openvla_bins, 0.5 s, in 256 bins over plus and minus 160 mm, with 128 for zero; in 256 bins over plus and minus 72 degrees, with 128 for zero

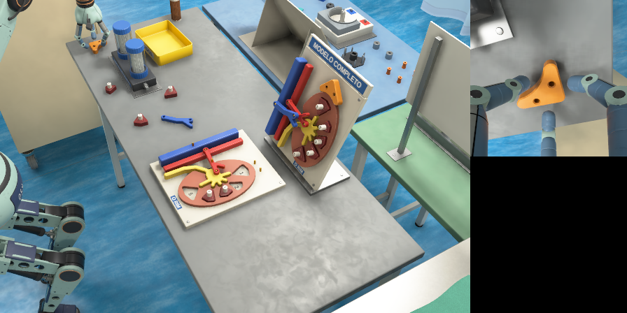R -507 -416 1860, -1 68 73, -96 -21 18, 50, tips 0 -33 147, 29 17 147, -29 17 147. Base. Camera 1104, 0 -68 -73

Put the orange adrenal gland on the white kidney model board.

128 133 133 128 127 127 62 128 135 127 122 125 127 134 124 127 128 128 128
